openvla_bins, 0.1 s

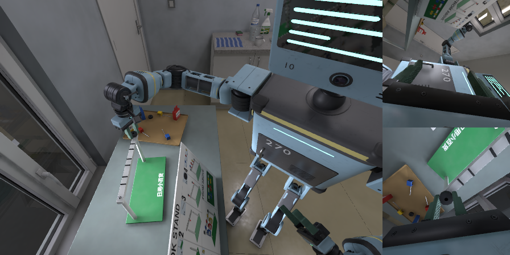R -256 26 763, 2 70 71, -49 63 -60, 29. L 343 291 599, -63 -70 33, -15 -31 -94, 110. Base. Camera 773, -3 -71 -71

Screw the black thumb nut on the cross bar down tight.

128 128 128 129 160 160 0 128 128 128 128 128 128 255 128 128 128
